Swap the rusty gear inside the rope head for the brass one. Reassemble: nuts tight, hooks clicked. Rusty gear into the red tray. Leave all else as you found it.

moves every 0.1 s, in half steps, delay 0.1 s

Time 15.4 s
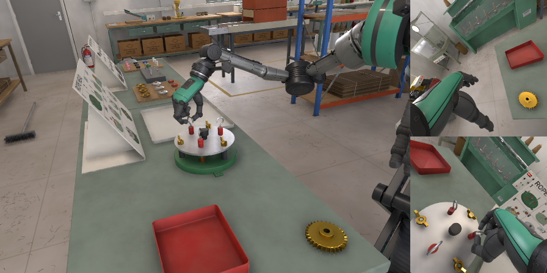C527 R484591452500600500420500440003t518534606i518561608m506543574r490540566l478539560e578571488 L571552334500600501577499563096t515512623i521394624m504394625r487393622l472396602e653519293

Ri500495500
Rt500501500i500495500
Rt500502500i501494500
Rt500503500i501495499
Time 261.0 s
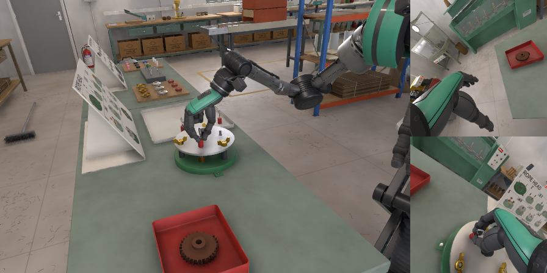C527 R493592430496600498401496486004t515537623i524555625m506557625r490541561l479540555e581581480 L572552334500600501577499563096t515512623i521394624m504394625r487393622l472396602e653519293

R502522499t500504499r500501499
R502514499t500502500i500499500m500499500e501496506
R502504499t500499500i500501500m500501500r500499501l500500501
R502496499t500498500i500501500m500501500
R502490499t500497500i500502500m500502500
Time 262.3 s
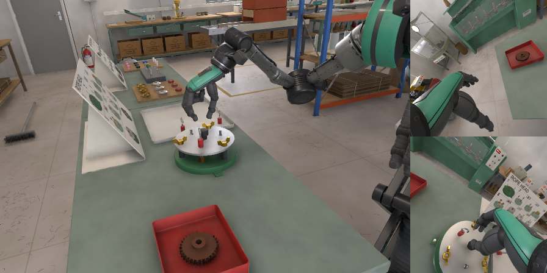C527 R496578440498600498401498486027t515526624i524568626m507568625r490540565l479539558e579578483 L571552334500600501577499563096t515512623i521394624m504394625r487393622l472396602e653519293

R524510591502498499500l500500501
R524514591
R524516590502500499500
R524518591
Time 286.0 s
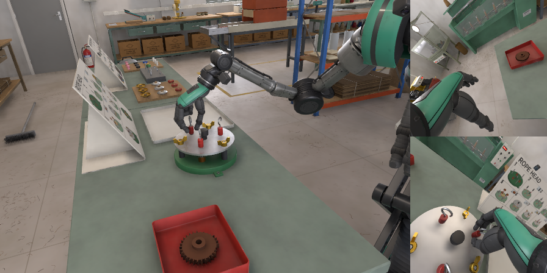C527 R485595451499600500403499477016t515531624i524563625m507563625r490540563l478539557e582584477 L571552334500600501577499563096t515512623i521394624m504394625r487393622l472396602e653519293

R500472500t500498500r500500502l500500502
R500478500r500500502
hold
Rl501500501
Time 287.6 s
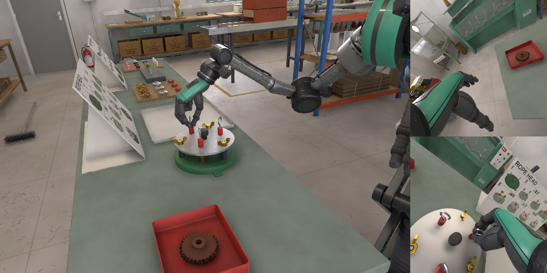C527 R485591451499600500403499477000t516541623i523554624m506557625r490540564l479539558e580583477 L571552334500600501577499563096t515512623i521394624m504394625r487393622l472396602e653519293

R500514500l500500502
R500516500t500501500i500500501m500499499
R500520500t501506498i499497499m500497498r500500498l500500498
R500524500t501509497i499495498m499495498r500500497l501500497
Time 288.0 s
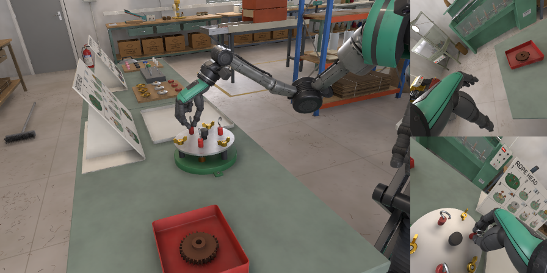C527 R485592451498600500403498478002t515539623i523556625m507557625r490540566l478539559e581583477 L572551334500600501577499563096t515512623i521394624m504394625r487393622l472396602e653519293

R500526500i499496498r500500497
Rr500500497l501501497
Rt501503500i500498500m500497499r500500497
hold
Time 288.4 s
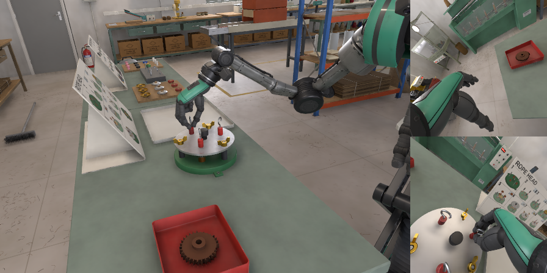C527 R486592451498600500403498478001t515541623i523556625m506557625r490540562l479540556e581583477 L572552334500600501577499563096t515512623i521394624m504394625r487393622l472396602e653519293

Rr500501498l500500498
R498522501i499498499
R498512501t501499500i499501499m500500499r500500501l500500501
R498502501t501496501i500502500m500501500r500499503l501498503
R497496499t500487501i500509500m500508500r500498504l501498503
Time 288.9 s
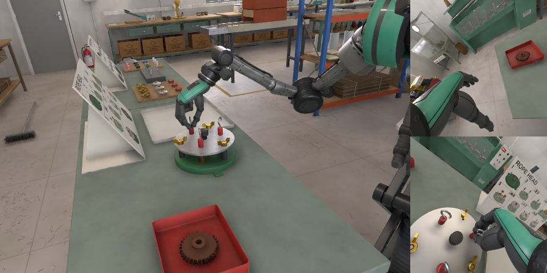C527 R486592451499600500403499477003t515540623i523557625m506558625r490540562l479540556e581583477 L572552334500600501577499563096t515512623i521394624m504394625r487393622l472396602e653519293

R500490500t500485501i500511500m501510500r500499503l500499503
R502478499t500486501i500508500m500507500r500500502
R502464499t500495500m500503500
R500450500r500501501l500500501
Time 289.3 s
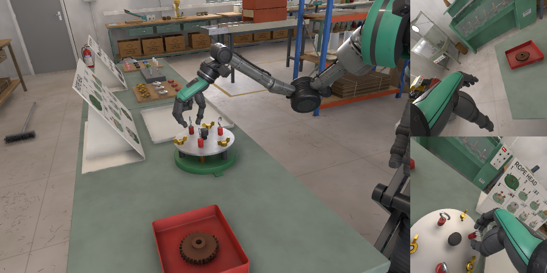C527 R485589451499600500403499477027t515525624i523567625m506567625r490539565l479539558e580583477 L571552334500600501577499563096t515512623i521394624m504394625r487393622l472396602e653519293

R502440504499500503500t500499500i500503500m500503500r500501501
R516436516498500513500t500493500i500508500m500508500
R535440531495498523500t500488500i500512500m500512500
R553450547494498526500t500490500
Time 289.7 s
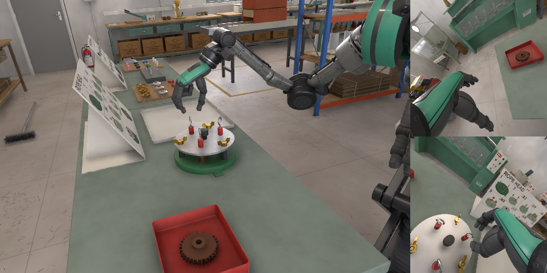C527 R487577453493600499403493478037t515521624i524573625m506573625r490540566l478539559e578580478 L571552334501600501577499563096t515512623i521394624m504394625r487393622l472396602e653519293

R560458556495500523500
R562466560495500521500
R559474559495500523500
R551482548495500523500
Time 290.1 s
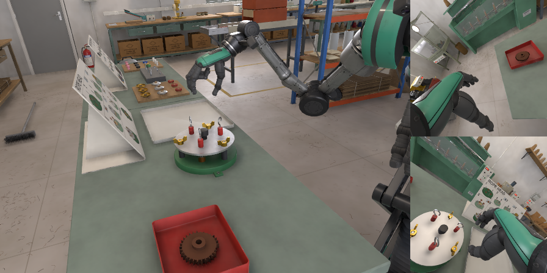C527 R500568466473596494406473478052t515513624i524580625m506580625r490540566l478539559e592589478 L571552334500600501577499563096t515512623i521394624m504394625r487393622l472396602e653519293

R537488535494500522500
R519494519496500514500
hold
hold
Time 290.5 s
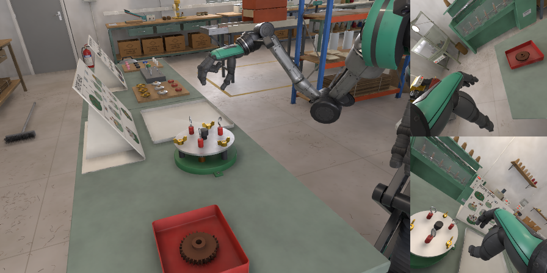C527 R504566470463593491410462479052t515513624i524580625m506580625r490540566l478539559e599593475 L572552334500600501577499563096t515512623i521394624m504394625r487393622l472396602e653519293

hold
hold
hold
hold
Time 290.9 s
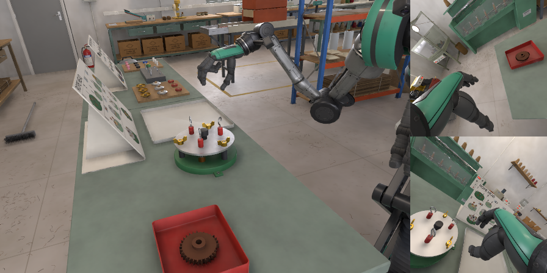C527 R504567470463593491410462479052t515513624i524580625m506580625r490540566l478539559e599592475 L571552334500600501577499563096t515512623i521394624m504394625r487393622l472396602e653519293

hold
hold
hold
hold
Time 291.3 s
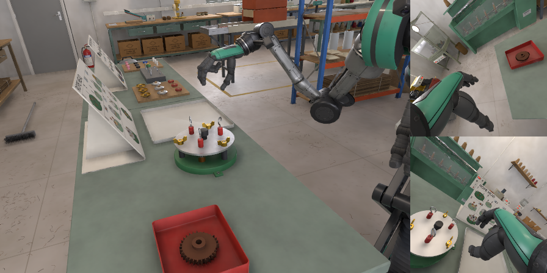C527 R504567470463593491410462479052t515513624i524580625m506580625r490540566l478539559e599592475 L571552334500600501577499563096t515512623i521394624m504394625r487393622l472396602e653519293

hold
hold
hold
hold
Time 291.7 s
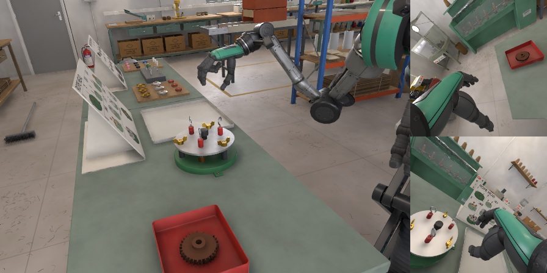C527 R504567470463593491410462479052t515513624i524580625m506580625r490540566l478539559e599592475 L571552334500600501577499563096t515512623i521394624m504394625r487393622l472396602e653519293

done
